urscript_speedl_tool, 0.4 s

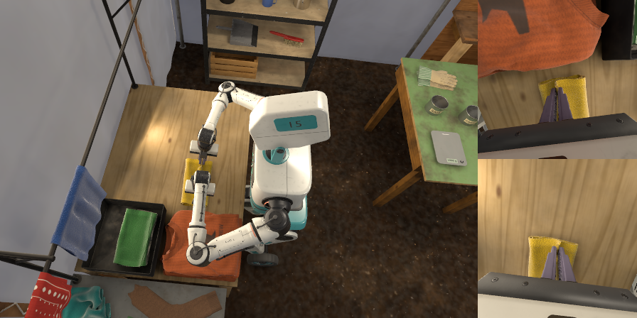R -106 1458 724, -12 99 1, 99 12 -8, 7. L -113 1459 526, -11 99 2, -99 -11 8, 5. Base. Camera 2304, 5 89 45, 100 -6 0

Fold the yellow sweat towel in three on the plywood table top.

speedl(in_tool([-0.003, -0.058, -0.021, -0.07, 0.01, 0.00]), a=5) # right
rq_move(241) # right
speedl(in_tool([0.004, 0.062, -0.021, 0.07, -0.01, 0.00]), a=5) # left
rq_move(244) # left
set_base([0.000, 0.000, 0.000])
